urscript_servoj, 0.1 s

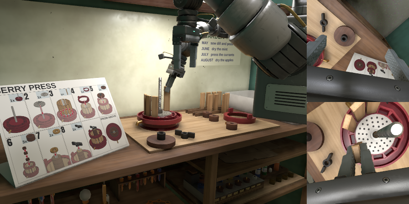R joints 112 25 -107 107 -60 3 -50, 564 -103 1001, 27 26 -93, 69 -72 0, 11. L joints 133 24 -91 128 -76 40 -160, 363 134 1132, 0 0 -100, 0 100 0, 110. Torso joints 693. Base. Camera 14 876 1169, 53 -83 -20, -84 -54 2
servoj([1.9631, 0.4322, -1.8722, 1.8660, -1.0417, 0.0588, -0.8685]) # right
rq_move(229) # right
servoj([2.3198, 0.4117, -1.5919, 2.2396, -1.3248, 0.7057, -2.7995]) # left
rq_move(0) # left
set_torso([0.693])
set_base([0.000, 0.000, 0.0000])

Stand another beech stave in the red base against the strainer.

servoj([1.9414, 0.3575, -1.8692, 1.8379, -1.0373, 0.0304, -0.8090]) # right
rq_move(255) # right
servoj([2.3212, 0.4080, -1.5909, 2.2368, -1.3249, 0.7077, -2.7985]) # left
set_base([0.000, 0.000, -0.0003])
